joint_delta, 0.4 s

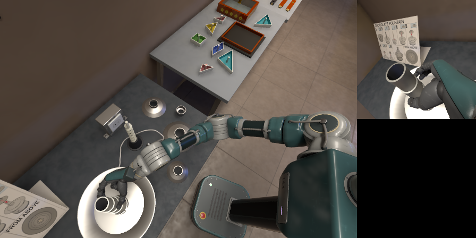R joints 46 8 -50 92 36 -60 83, 579 205 265, -8 81 -58, 98 -4 -19, 52, tips 11 20 126, 24 84 126, 3 89 128, -10 40 67, -22 39 60. Torso joints 717. Base. Camera 418 161 898, 9 -46 -88, -93 -35 8

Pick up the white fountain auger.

R500510505510508495497505t504500498i500501499m503500498r500500499l500500500 B500500500
